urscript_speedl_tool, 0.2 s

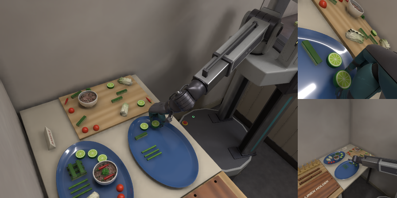R 110 842 707, 2 100 -2, -82 3 58, 18, tips 15 18 122, 15 69 123, 7 33 76, -8 29 68, -17 31 61. Base. Camera 879, 7 70 72, 100 -9 0

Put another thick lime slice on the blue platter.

speedl(in_tool([0.008, -0.018, 0.039, -0.01, -0.02, 0.03]), a=5)
rq_move(246)
set_thumb([0.000, 0.000, 0.000])
set_index([0.000, 0.000, 0.000])
set_middle([0.000, 0.000, 0.000])
set_ring([0.000, 0.000, 0.000])
set_little([0.000, 0.000, 0.000])
set_base([0.000, 0.000, 0.00])
